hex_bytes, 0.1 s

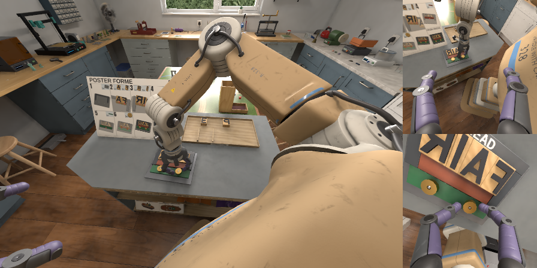R -94 513 272, 0 100 0, 95 0 31, 33, tips 0 -25 146, 0 24 146. L -226 199 42, 49 63 61, 84 -16 -51, 126, tips 0 75 146, 0 -74 147. Base. Head -42 47. Camera 546, 0 73 68, 100 0 0

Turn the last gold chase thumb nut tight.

800800800800800800D17800800800800800800800800800800800800000800800800800800800800800800800800
